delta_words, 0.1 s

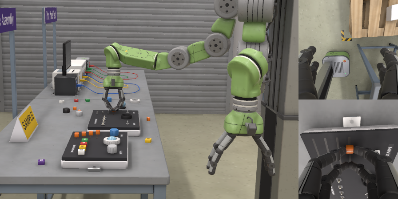R -155 457 1985, 0 99 -14, 100 0 2, 12, tips 18 -10 145, 18 18 146, -18 7 146, -18 -5 146. L 237 390 1059, 0 100 0, -100 0 0, 126, tips 18 74 147, 18 -74 147, -18 -74 147, -18 74 147. Base. Camera 518, 0 20 98, 100 -2 0

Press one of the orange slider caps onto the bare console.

R right 0 tipaway 0 open 1t500499499i500500499m500501499r500500499 L right 0 B500500500
